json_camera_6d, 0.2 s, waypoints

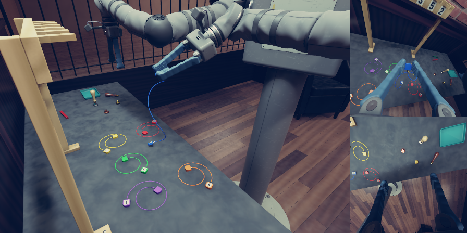R -283 -258 926, 0 86 50, -51 -43 74, 124. L -44 -130 564, -84 53 9, -36 -66 66, 19. Camera 484, 0 -86 -50
{"right": {"position": [-0.283, -0.258, 0.926], "rotation": [-0.859, 0.258, -0.443, -0.512, -0.433, 0.742], "gripper": 0.124}, "left": {"position": [-0.044, -0.130, 0.564], "rotation": [-0.408, -0.522, -0.749, -0.355, -0.665, 0.657], "gripper": 0.019}}

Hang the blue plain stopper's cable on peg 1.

{"right": {"position": [-0.283, -0.258, 0.926], "rotation": [-0.859, 0.258, -0.443, -0.512, -0.434, 0.741], "gripper": 0.124}, "left": {"position": [-0.047, -0.168, 0.542], "rotation": [-0.308, -0.665, -0.680, -0.261, -0.628, 0.733], "gripper": 0.013}}
